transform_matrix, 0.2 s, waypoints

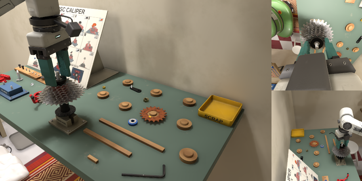R 581 205 154, 0 0 -100, 91 42 0, 49. Base. Camera 363 -317 395, 60 63 -48, 71 -70 -2
matrix: -0.418 0.908 0.004 0.581 0.908 0.418 -0.002 0.205 -0.004 0.002 -1.000 0.154; gripper: 0.049
base: 0.000 0.000 0.000

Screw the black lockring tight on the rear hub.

matrix: -0.728 0.686 0.004 0.581 0.686 0.728 -0.001 0.205 -0.004 0.002 -1.000 0.154; gripper: 0.009
